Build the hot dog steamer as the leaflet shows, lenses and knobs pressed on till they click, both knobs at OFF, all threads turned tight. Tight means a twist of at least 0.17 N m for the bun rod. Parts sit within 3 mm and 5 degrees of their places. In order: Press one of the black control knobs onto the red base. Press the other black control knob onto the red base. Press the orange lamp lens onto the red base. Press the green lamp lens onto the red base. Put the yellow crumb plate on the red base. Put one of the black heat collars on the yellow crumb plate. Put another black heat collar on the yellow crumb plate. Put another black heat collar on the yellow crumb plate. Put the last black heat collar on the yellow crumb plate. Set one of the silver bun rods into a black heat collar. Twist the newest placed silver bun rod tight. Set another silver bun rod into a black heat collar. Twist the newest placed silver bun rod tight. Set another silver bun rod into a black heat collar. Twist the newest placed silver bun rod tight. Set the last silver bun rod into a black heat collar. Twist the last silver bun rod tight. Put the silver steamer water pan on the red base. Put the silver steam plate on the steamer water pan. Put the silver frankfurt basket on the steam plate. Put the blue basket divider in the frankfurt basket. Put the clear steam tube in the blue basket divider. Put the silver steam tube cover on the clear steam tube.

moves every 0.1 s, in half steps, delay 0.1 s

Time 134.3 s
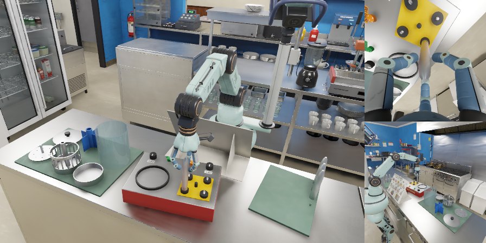C531 R507659436500600500479500402032t500476646i520512646m479512647e544581513

R500500500500382500500
R500500500500384500500
R500500500500384500500
R500500500500384500500
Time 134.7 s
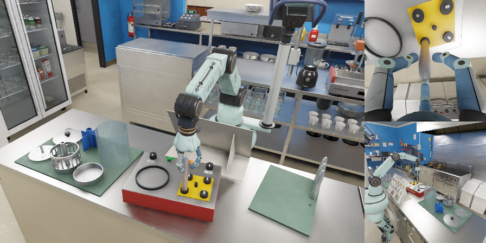C531 R507659436500600500562500421032t500476646i520512646m479512647e544581513

R500500500500384500500
R500500500500384500500
R500500500500382500500
R500500500500384500500
